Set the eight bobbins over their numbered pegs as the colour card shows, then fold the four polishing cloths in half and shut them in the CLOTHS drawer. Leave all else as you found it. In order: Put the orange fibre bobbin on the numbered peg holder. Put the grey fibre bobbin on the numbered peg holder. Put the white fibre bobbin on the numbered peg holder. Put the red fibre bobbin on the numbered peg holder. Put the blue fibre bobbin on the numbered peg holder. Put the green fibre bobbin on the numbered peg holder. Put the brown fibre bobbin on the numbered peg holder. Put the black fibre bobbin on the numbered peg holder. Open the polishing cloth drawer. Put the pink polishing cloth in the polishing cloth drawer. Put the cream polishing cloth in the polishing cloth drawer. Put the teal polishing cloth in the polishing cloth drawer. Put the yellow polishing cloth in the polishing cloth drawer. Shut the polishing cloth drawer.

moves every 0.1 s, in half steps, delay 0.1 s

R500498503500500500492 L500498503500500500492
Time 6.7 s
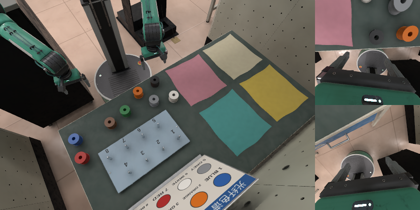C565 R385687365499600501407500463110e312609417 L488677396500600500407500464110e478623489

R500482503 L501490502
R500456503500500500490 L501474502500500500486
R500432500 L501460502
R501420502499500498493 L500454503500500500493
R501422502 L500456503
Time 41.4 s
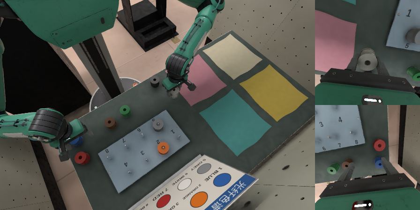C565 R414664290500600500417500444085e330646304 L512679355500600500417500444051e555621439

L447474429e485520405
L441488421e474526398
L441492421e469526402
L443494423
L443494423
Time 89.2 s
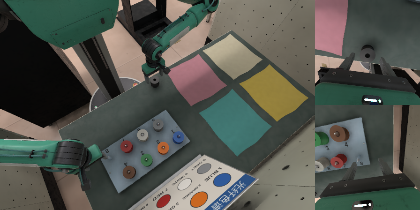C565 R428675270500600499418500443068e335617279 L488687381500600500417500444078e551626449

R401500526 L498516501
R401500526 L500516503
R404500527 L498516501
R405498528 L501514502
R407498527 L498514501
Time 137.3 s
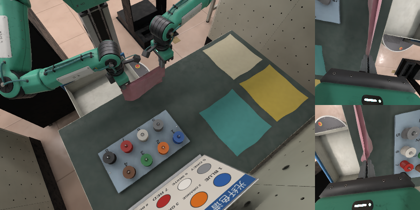C565 R453661351500600500556500417003e363625334 L498661382500600500444500583002e557605454

R452500507e455480492 L455500507
R445500507 L445500510
R439500510 L439500510
R436502512 L436502512
R433502512 L433502512
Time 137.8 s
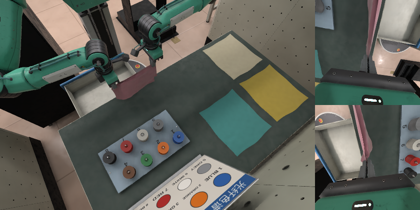C565 R440661353501600500556499417003e351621333 L486661384500600500444500583002e553608448

R433502512 L433500512
R435502510 L435500510
R435504508 L436504509
R434508506 L434510506
R436514499 L437516501
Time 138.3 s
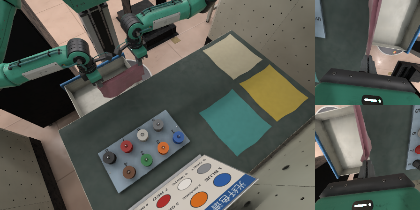C565 R423662355501600500556500417003e333617336 L468662386500600500444500583002e545613438

R441522493 L442522494
R448532485 L447530488
R452538481 L452538481
R460544481e457494523 L460546481
R466550483 L466550483
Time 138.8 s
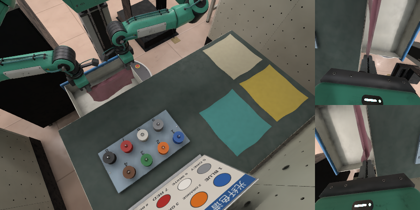C565 R408669353500600500556500417003e316611342 L454669384500600500444500583002e534619429

R476556486 L477556487
R484560489 L487560490
R494560495 L494560495
R500556497 L499558498
R502550499 L503552500e493514508
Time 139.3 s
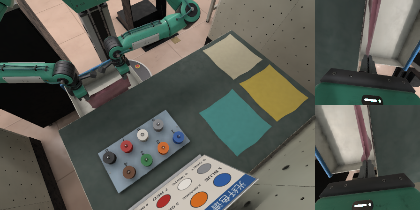C565 R402684349500600500556500417003e311613346 L448684380500600500444500583002e527626428

R502540499 L503542500
R501530502 L503530500
R501522502 L501520502
L501510502
R500502503
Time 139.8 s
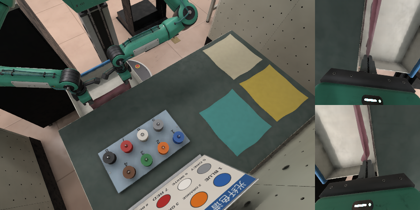C565 R403695348500600500556500417003e313617347 L448694379500600500444500583002e526629429

hold
hold
hold
hold
R501496502
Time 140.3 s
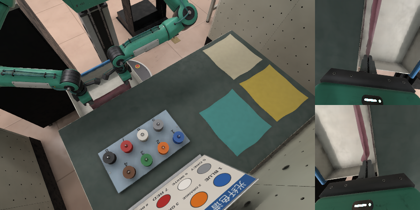C565 R403695348500600500556500417003e313617348 L448695379500600500444500583002e525629430

hold
hold
hold
hold
hold
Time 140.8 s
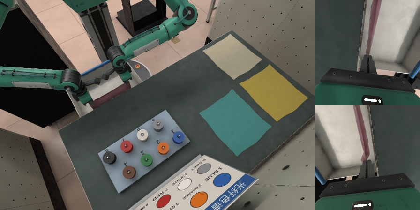C565 R403695348500600500556500417003e313617347 L448695379500600500444500583002e525629430

hold
R501506504 L501506504
R499514506 L499514506
R498524507 L498524507
R496530508 L498530507
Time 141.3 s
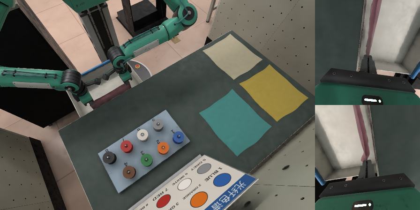C565 R403696349500600500556500417003e313618348 L448696379500600500444500583002e525630430

R495534509 L495536509
R496538511497500500500 L493540513497500500500
R491540515496500498500 L492540516496500498500
R489540519495500496500 L489540519495500496500
R486536521494500495500 L486536521494500495500
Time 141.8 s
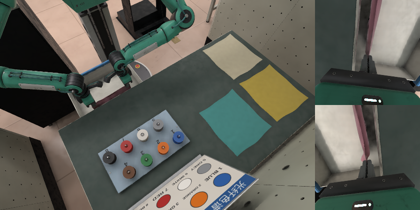C565 R401706351501600499556499417003e313622350 L446706382501600499444501583002e523634432

R486536524491500495500 L484536525492500496500
R484534525491500495500 L484534525492500496500
R482534526492500496500 L484534525491500495500
R482532526494500495500 L482532526492500493500e484518505
R484532528492500493500 L482532529494500495500e484516505
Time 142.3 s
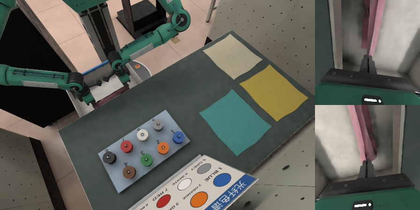C565 R397716357505600492556491418003e310624354 L443716387505600492444509582002e519640435

R482530529491498495500 L482530529494500495500
R481528530492500496500 L482528529492500496500
R481526530494500495500 L482528529492500496500
R481526530494500495500 L481528530492500496500
R479526532494500495500 L479526532494500495500
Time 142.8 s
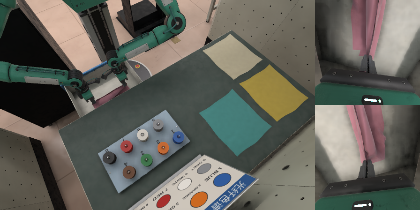C565 R393724364510599486556483419003e307627360 L438724394509599486445517582002e515645438

R479526532494500495500 L479524534494500495500
R479522532492500496500 L480522533494500495500
R481518530493500498500 L481520530495500496500
R482516529496500498500 L484516528495498496500
R486514524498500497500 L486514524
